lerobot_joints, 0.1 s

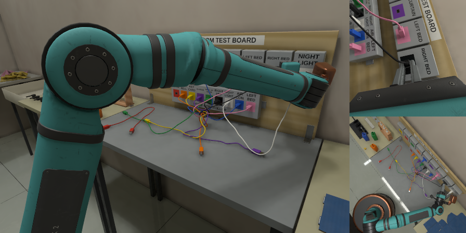R joints 8 16 92 99 63 -20, 935 81 261, 59 80 -1, 1 0 100, 14. Camera 208 -393 446, 47 79 -39, 85 -53 -5
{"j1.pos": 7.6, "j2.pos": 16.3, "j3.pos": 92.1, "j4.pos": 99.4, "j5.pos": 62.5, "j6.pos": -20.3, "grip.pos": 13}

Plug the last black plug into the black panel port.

{"j1.pos": 7.2, "j2.pos": 17.0, "j3.pos": 91.1, "j4.pos": 99.5, "j5.pos": 61.9, "j6.pos": -20.1, "grip.pos": 0}
